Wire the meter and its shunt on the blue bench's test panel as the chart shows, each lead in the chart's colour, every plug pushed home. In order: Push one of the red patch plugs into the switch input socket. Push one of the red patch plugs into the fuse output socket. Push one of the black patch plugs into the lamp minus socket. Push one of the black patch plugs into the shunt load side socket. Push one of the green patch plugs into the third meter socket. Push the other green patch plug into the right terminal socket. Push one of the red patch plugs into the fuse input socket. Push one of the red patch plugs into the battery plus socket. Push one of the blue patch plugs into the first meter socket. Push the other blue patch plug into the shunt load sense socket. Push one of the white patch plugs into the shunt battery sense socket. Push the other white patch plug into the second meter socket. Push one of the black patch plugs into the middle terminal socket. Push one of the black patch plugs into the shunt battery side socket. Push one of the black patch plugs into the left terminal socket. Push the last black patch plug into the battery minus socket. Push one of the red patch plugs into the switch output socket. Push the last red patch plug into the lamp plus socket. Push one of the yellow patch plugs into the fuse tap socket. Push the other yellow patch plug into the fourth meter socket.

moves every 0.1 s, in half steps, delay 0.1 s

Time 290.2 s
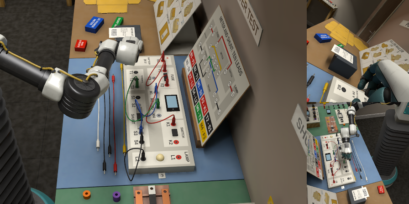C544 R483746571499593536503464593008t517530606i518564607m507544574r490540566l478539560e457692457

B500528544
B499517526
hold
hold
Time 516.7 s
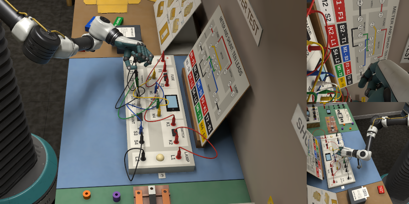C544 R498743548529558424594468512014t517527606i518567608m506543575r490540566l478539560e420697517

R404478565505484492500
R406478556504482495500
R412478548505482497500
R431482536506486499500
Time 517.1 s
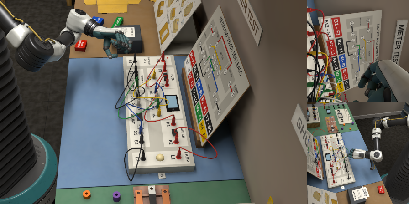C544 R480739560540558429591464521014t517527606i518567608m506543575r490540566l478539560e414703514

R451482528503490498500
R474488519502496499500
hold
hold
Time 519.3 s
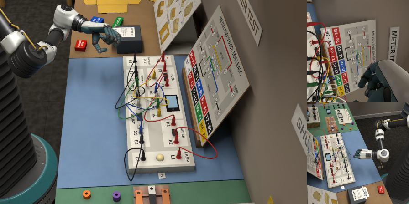C544 R472737564545559433589462525014t517527606i518567608m506543575r490540566l478539560e408709514

done
